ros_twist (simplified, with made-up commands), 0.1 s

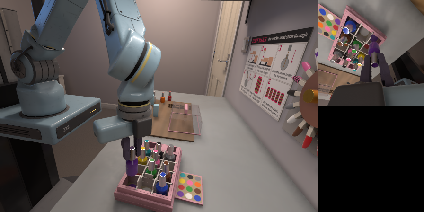R 513 -220 122, 1 0 -100, -71 -71 -1, 14. Base. Camera 604 -494 342, -14 92 -36, 98 18 6

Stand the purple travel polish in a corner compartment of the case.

twist: {linear: {x: -0.006, y: 0.007, z: -0.110}, angular: {x: 0.00, y: 0.00, z: 0.00}}
gripper: {position: 0.000}
cmd_vel: {linear: {x: 0.000, y: 0.000}, angular: {z: 0.00}}
